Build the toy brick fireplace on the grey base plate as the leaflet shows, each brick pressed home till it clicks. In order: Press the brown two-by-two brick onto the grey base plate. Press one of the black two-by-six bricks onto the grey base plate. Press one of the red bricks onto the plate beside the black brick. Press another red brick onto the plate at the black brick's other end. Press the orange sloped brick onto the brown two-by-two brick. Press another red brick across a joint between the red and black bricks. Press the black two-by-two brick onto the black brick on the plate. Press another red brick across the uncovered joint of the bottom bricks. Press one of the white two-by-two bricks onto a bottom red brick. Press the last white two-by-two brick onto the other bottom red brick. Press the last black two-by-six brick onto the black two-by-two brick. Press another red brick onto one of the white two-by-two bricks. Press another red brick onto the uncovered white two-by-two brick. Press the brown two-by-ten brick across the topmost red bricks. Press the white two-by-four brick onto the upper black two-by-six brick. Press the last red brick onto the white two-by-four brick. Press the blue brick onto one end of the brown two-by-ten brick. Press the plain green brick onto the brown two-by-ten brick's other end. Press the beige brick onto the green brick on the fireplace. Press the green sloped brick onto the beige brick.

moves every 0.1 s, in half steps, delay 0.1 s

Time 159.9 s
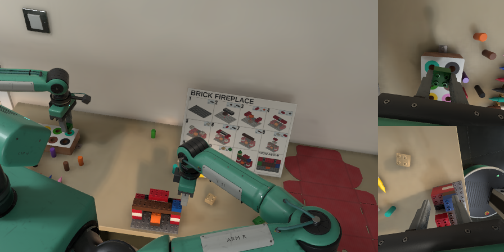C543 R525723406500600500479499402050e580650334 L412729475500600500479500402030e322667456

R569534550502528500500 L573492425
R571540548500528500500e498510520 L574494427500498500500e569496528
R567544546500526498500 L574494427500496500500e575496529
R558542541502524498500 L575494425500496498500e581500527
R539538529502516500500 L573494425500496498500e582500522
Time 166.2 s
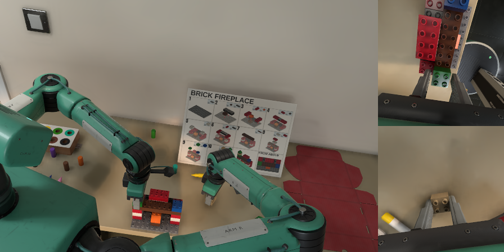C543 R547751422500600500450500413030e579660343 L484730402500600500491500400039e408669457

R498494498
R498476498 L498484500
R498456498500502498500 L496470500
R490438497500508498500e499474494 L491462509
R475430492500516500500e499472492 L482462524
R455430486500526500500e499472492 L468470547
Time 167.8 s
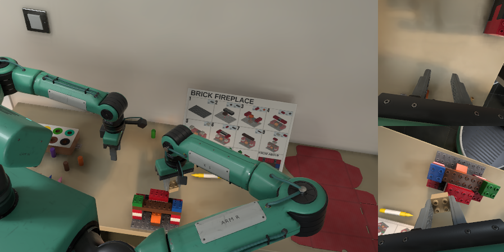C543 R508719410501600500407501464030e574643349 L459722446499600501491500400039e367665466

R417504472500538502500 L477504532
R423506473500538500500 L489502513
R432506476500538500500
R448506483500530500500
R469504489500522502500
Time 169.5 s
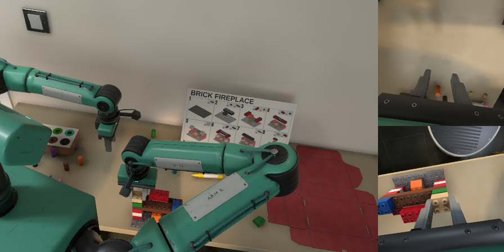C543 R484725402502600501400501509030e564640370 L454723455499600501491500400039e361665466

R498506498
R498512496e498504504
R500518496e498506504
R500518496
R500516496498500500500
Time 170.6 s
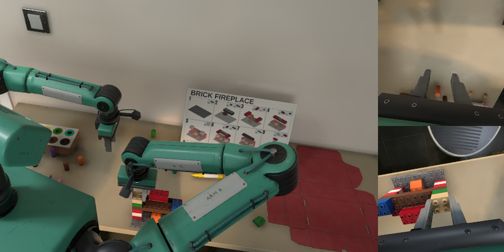C543 R484726402502600501400501509030e564640370 L454723455499600500491500400039e361665466

R498498498500500500509
hold
hold
R498496498
R498484498
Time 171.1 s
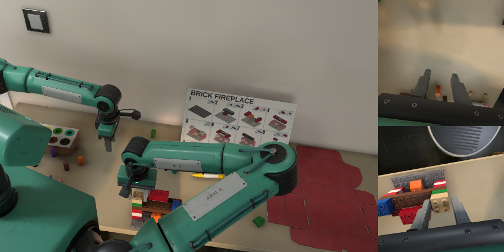C543 R484726402501600501400501509039e564639370 L454723455499600501491500400039e361665466

R502470500
R512462499500498500500
R526462498500494500500
R554472499500490500500
R578486501500486500511e543512420
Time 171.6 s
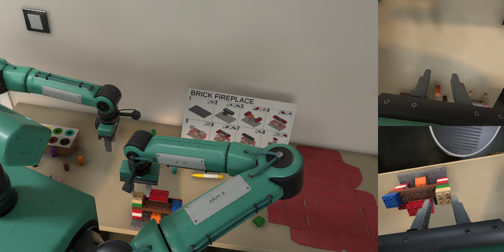C543 R487718402501600501400501507039e566637364 L454723455499600500491500400039e361665466

R599498501500482500500e546522407
R604504500502480500500e539532406
R606512500500478498500e536536410
R606516500500478498500e528536415
R604520500500480498500
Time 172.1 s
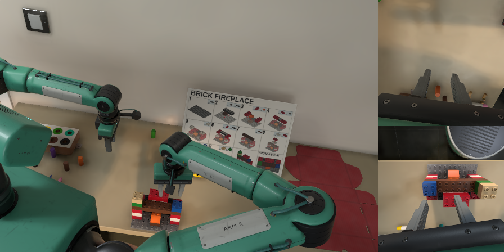C543 R515719402500600501401500488050e579645335 L454723455499600501491500400039e361665466

R606522500500480498500
R606524500500478498500
R606526500500478498500
R604526500500480498500e504520457
R604526500500480498500e503516464
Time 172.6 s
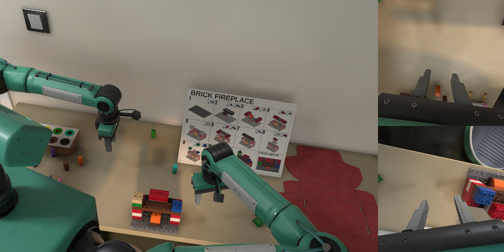C543 R541725402500600500404500470050e581653320 L454723455499600501491500400039e361665466

R603524503500478498500e502518476
R604526500500478500500e500512482
R604524500502480500500
R604522500502480498500
R597522501500480498500
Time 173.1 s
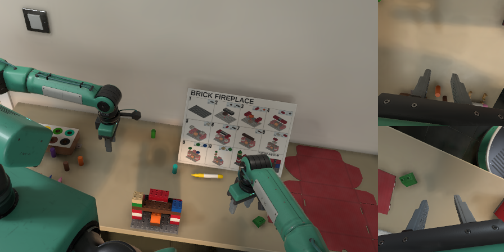C543 R573733402499600500413500451050e582658311 L454723455499600501491500400039e361665466

R587520502500482498500
R562516502500488498500
R536512501500492498500
R514506499
hold
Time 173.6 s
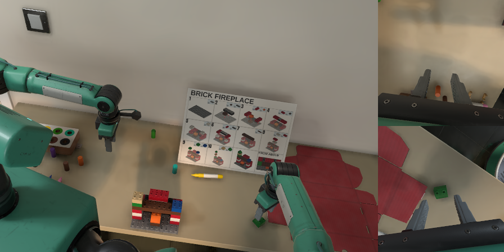C543 R591739402500600500419500441050e582660313 L454723455498600501491500400039e361665466

hold
hold
hold
R490504503500498500500
R484512505
R488526503
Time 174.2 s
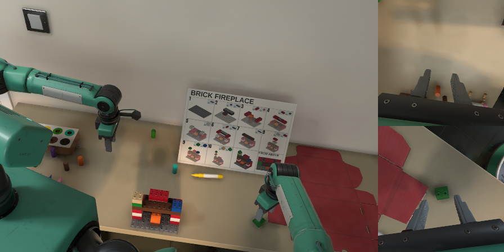C543 R589740403500600500420500440050e582660314 L454723455498600501491500400039e361665466

R496534498
R498538498
R498536498
R498528498
R498518498
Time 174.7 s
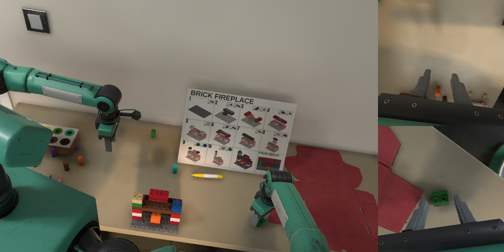C543 R589750403500600500420500440050e582662316 L454723455498600501491500400039e361665466

R498508500
hold
hold
R498496498500500500460
R498496498500500500460
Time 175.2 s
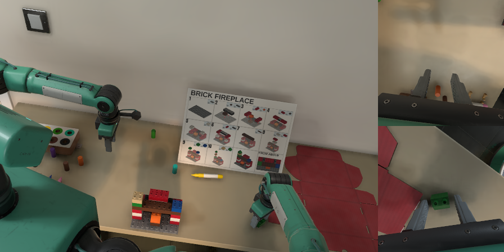C543 R589751403500600500420500440043e582662317 L454723455499600501491500400039e361665466

R498498498500500500460
R498498498500500500490
R498498498500500500490
R498498500500500500490
hold
hold
R498498498
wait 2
R498478498
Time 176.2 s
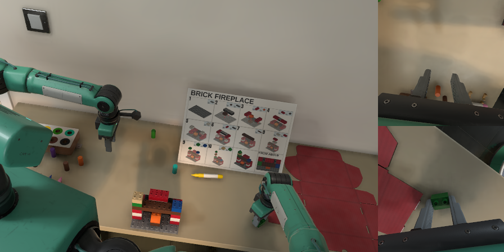C543 R589751403500600500420500440030e582662317 L454723455499600501491500400039e361665466

R496458498
R490444499500508498500
R482442500500516498500
R466448499500526500500
R452456498500534502500
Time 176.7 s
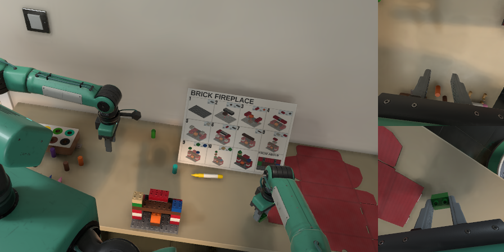C543 R587740403500600500415500447030e582660313 L454723455499600501491500400039e361665466

R440464498500538502500
R436468498500538500500
R433472496500538500500
R434476498500538502500
R434478498500538502500
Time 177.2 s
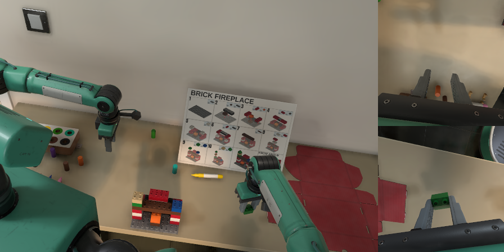C543 R571732403500600500402500479030e582659312 L454723455498600501491500400039e361665466

R434480498500538500500
R434480498500540500500
R434480498500540502500
R433482496500538502500e500486520
R433484496500538500500e499484528
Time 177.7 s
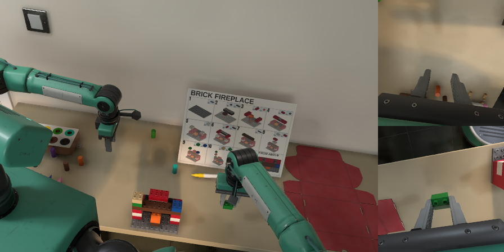C543 R553727403500600500401500516030e582657316 L454723455498600501491500400039e361665466

R434484498500538500500e499484530
R432484498500538502500e497488534
R431482496500538502500e497484532
R433482496500538500500
R434484498500538500500
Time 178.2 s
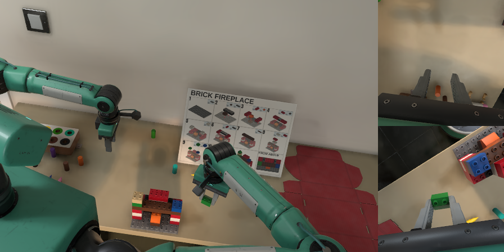C543 R536723402500600501413500549030e581653323 L454723455498600501491500400039e361665466

R434486498500538502500
R433484496500540502500
R433484496500540500500
R434486498500538500500e487474553
R434486498500538500500
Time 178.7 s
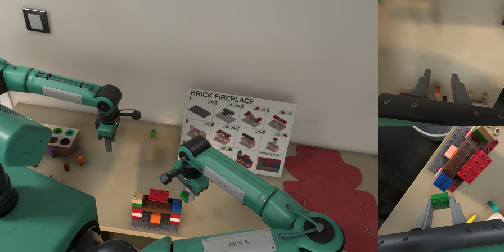C543 R519719402501600501436500577030e579648335 L454723455498600501491500400039e361665466

R434486498500538502500
R433488496498538502500
R436490498498538500500
R433490496500538500500
R433492496500538502500e471476559
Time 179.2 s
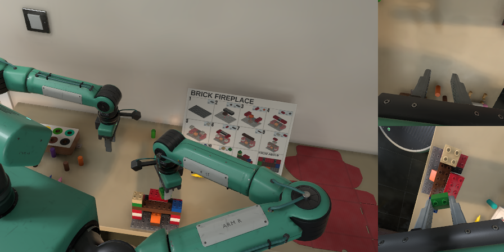C543 R502716402501600500467500594030e574642351 L454723455498600501491500400039e361665466

R435496496500538502500e467476559
R440498498500538500500
R444500497500538500500
R460502498500532500500
R476502496500522500500
